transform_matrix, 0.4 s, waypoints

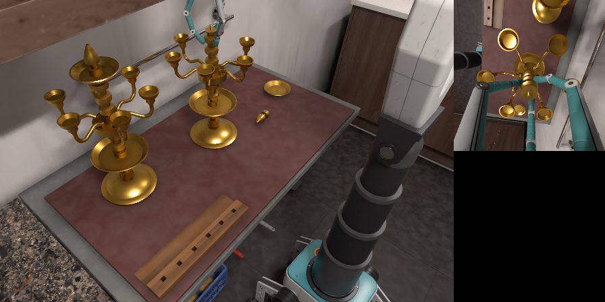R 523 114 358, 0 0 -100, 96 -27 0, 31, tips 0 -22 199, 22 4 198, -15 15 198. Base. Camera -116 705 791, 50 -51 -70, -71 -70 1
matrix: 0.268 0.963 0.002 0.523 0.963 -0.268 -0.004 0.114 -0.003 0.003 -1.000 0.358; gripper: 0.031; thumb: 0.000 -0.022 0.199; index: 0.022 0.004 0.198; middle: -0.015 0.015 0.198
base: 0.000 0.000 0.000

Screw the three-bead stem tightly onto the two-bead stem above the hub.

matrix: 0.485 0.874 -0.002 0.522 0.874 -0.485 -0.002 0.114 -0.002 -0.001 -1.000 0.360; gripper: 0.016; thumb: 0.001 0.005 0.189; index: -0.022 -0.001 0.181; middle: 0.009 -0.023 0.180
